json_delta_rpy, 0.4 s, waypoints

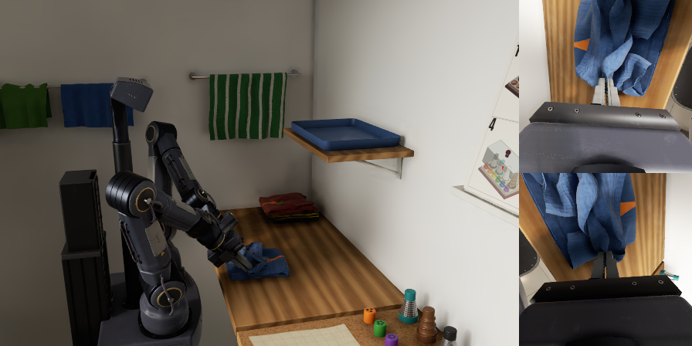R 318 -112 45, 68 6 -73, 73 -19 66, 3. L 327 26 45, 65 -20 -73, -75 -4 -65, 3. Base. Camera 62 -1448 729, 21 94 -27, 98 -22 -1

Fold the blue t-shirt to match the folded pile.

{"right": {"position": {"x": 0.0, "y": -0.3, "z": -1.5}, "rotation": {"roll": 0.0, "pitch": -0.1, "yaw": 0.0}, "grip": 0.02}, "left": {"position": {"x": -0.2, "y": 0.6, "z": -2.9}, "rotation": {"roll": 0.0, "pitch": -0.1, "yaw": 0.3}, "grip": 0.01}, "base": {"forward": 0.4, "left": 0.0, "turn_left": 0.0}}
